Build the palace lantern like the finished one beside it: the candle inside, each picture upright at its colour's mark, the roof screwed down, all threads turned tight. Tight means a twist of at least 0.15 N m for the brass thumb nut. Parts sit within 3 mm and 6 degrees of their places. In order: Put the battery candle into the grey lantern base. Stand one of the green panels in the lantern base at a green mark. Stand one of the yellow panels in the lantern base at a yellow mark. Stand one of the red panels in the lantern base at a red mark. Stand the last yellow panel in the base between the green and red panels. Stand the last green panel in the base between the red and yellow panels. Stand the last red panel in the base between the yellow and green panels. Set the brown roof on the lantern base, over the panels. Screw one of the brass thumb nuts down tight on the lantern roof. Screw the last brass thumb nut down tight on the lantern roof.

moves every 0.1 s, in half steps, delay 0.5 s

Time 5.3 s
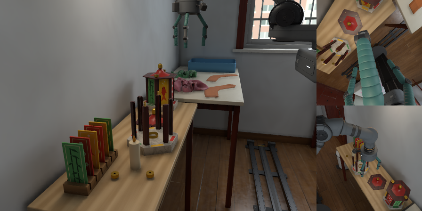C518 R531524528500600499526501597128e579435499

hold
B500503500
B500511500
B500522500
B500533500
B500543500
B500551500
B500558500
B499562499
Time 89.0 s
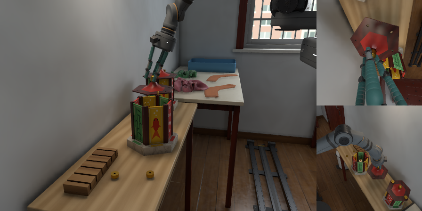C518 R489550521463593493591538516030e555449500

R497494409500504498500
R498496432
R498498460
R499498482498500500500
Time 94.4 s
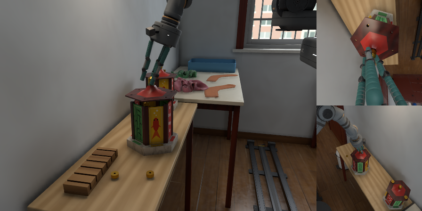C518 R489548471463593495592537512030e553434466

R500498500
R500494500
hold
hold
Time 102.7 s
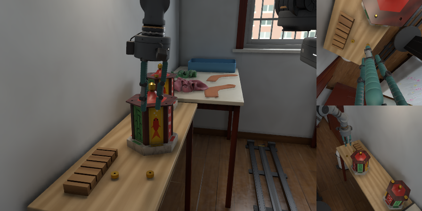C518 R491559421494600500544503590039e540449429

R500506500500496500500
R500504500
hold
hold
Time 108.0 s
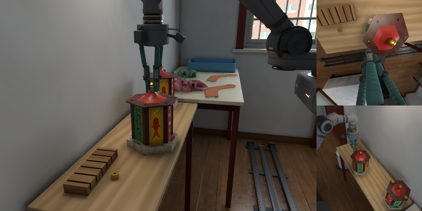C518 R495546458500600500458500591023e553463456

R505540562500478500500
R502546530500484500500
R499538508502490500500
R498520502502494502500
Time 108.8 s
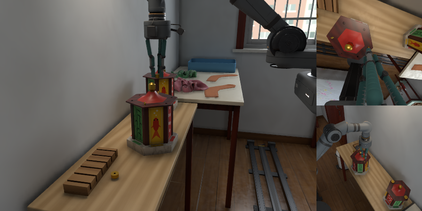C518 R497549490501600499431501572023e553467475

hold
hold
R500518498
R500536498
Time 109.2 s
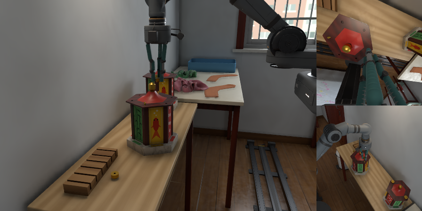C518 R497551490500600500429500571023e553466475

R500540498
R500532498
R500518500
hold
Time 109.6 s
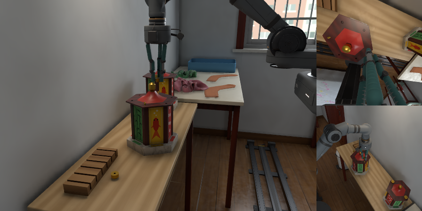C518 R497552490500600500429500571023e553467475

hold
hold
R502500500498500498500
R502502500
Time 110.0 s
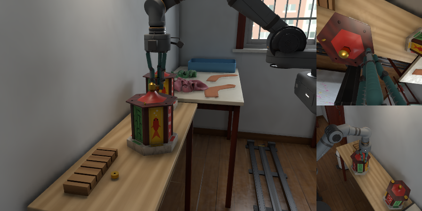C518 R497559490500600500429500571023e552468475

R500508502
R500510500
R500512500
R502510500
R502506500
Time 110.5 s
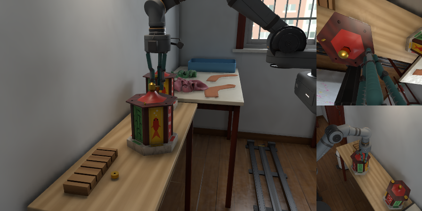C518 R497559490500600499429501571023e552468475

hold
hold
hold
hold
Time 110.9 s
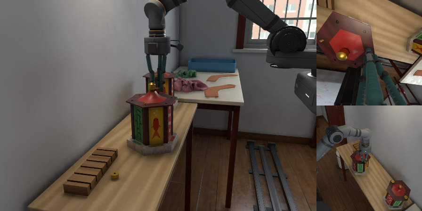C518 R497562490500600499430501571023e551469476

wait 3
R502500500500544500500
R502500500500588500500
R502500500500604500500
R502500500500606500500
R502500500500606500500
R500500500500604500500
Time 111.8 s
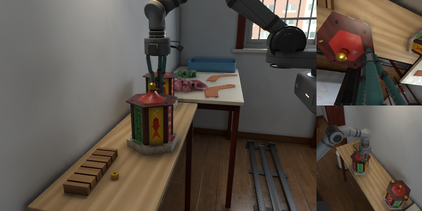C518 R497562490500600499439501579023e551469475

R500500500500604500500
R500500500500606500500
R500500500500606500500
R500500500500604500500
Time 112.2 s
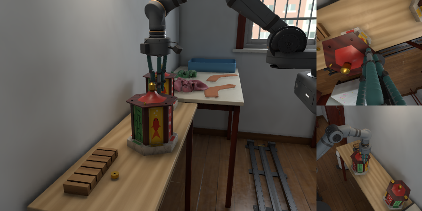C518 R497562490500600499504501600023e551469474

R500500500500604500500
R500500500500606500500
R500500500500606500500
R500500500500604500500
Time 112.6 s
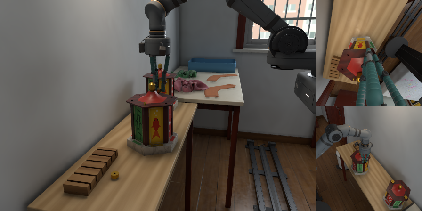C518 R497562490500600499574501567023e550469472

R500500502500604500500
R500498502500606500500
R502500502500606500500
R502500502500606500500
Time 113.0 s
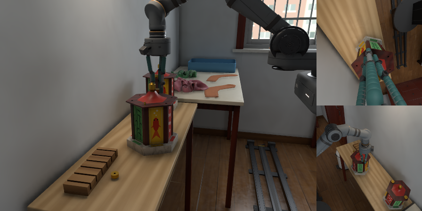C518 R497562490500600499600500495023e550470470

R502500502500606498500
R502500502500606498500
R502500502500604500500
R502500502500592500512
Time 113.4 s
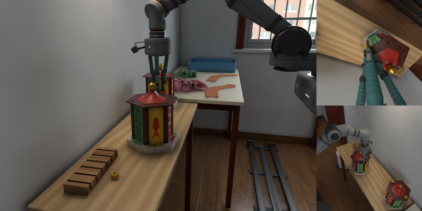C518 R497562489500600499567500425023e549471468

R502500502500518498500
R502500502500438498500
R500500500500400500500
R500500498500392500500
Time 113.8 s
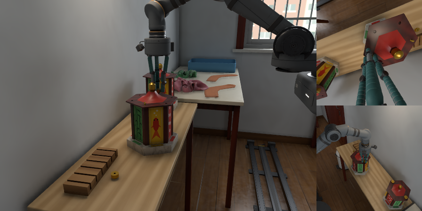C518 R497562489500600499494499400023e549472466

R500498498500392500500
R500498500500394500500
R500500500498396500500
R498500500498394500500
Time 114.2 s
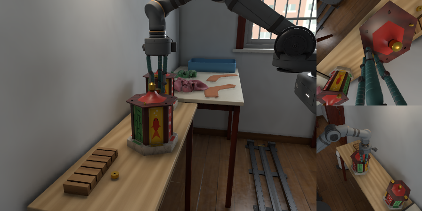C518 R498562490500600499498499400035e549472467

R500500500498394500500
R500500500500392500500
R500500500500394502500
R500500500498394500500
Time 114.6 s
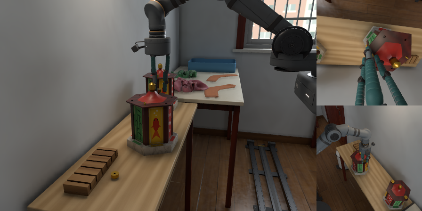C518 R498562490501600500571499429035e549470469

R500500500498394500500
R498500500500394500500
R500500500500394500500
R500500500500394500500
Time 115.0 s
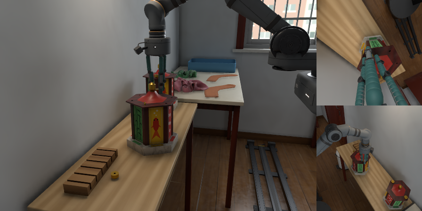C518 R497562490500600500600500502035e550469471

R500500500500396500500
R500500500500394500500
R500500500498394500500
R500500500498394500500
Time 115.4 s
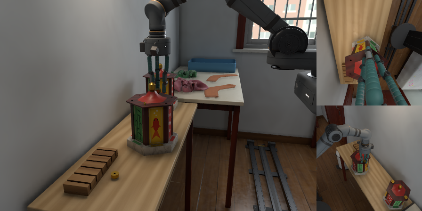C518 R497562490500600500568500573035e550469473

R500500500500394500500
R500500500500394500500
R500500500500394500500
R500500500500394500500
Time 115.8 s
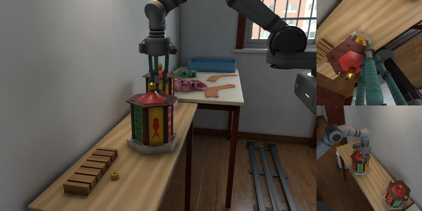C518 R497562490500600500495500600035e551469475

R500500500500394500500
R500500500500394500500
R500500500500394500500
R500500500500400500482
